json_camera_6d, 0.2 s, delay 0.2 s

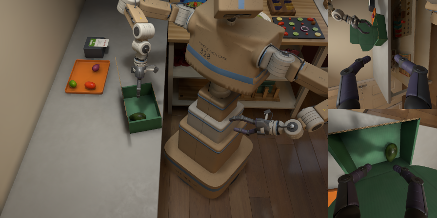R -124 -85 1495, -10 83 54, 3 55 -84, 51, tips 0 -34 146, 0 34 147. L 303 68 1302, -85 -5 53, 40 59 70, 57, tips 0 37 146, 0 -36 147. Base. Camera 1219, 0 -65 -76
{"right": {"position": [-0.124, -0.085, 1.495], "rotation": [0.994, 0.067, 0.084, 0.034, 0.547, -0.836], "gripper": 0.051, "thumb": [0.000, -0.034, 0.146], "index": [0.000, 0.034, 0.147]}, "left": {"position": [0.303, 0.068, 1.302], "rotation": [0.346, -0.806, 0.481, 0.404, 0.591, 0.698], "gripper": 0.057, "thumb": [0.000, 0.037, 0.146], "index": [0.000, -0.036, 0.147]}, "base": [0.000, 0.000, 0.000]}

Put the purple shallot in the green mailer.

{"right": {"position": [-0.138, -0.177, 1.571], "rotation": [0.964, -0.084, 0.253, 0.254, 0.570, -0.782], "gripper": 0.051, "thumb": [0.000, -0.034, 0.146], "index": [0.000, 0.034, 0.147]}, "left": {"position": [0.303, 0.067, 1.303], "rotation": [0.345, -0.806, 0.481, 0.404, 0.591, 0.698], "gripper": 0.057, "thumb": [0.000, 0.037, 0.146], "index": [0.000, -0.036, 0.147]}, "base": [0.000, 0.000, 0.000]}
